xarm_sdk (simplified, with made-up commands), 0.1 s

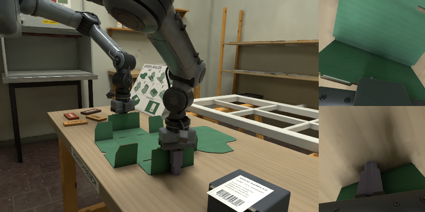R 456 -293 12, 0 0 -100, -98 20 0, 0. L 446 153 12, 0 1 -100, -97 -22 0, 0. Camera 124 -830 339, 44 87 -22, 89 -45 2
right.set_servo_cartesian([456.4, -293.3, 12.0, -180.0, -0.1, -101.3])
right.set_gripper_position(0)
left.set_servo_cartesian([446.2, 152.9, 12.1, 179.9, 0.4, -77.2])
left.set_gripper_position(0)

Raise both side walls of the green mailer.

right.set_servo_cartesian([456.3, -284.7, 13.0, -179.9, 0.1, -101.3])
left.set_servo_cartesian([446.5, 143.0, 12.1, 180.0, 0.1, -77.1])
left.set_gripper_position(13)
